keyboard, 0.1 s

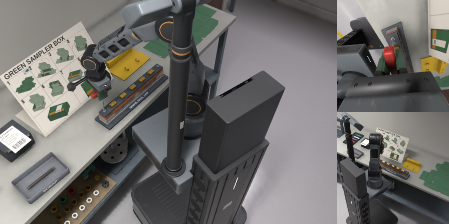R -241 992 895, 1 100 0, -66 0 75, 17. Base. Camera 1168, 2 77 63, 100 -2 0

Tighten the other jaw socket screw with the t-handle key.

> q10 x17
